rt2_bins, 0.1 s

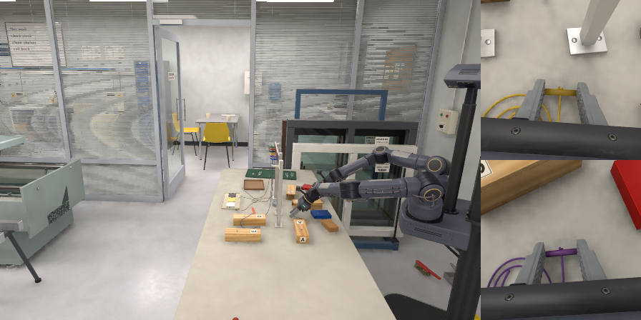R 751 -115 823, 67 0 -74, 0 -100 0, 39. L 715 245 823, 59 26 -77, 40 -92 0, 39. Base. Camera -83 1811 1637, 58 -77 -27, -80 -60 1

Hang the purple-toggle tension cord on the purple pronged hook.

0 128 128 145 128 128 128 188 128 128 146 128 128 128 255 128 128 128
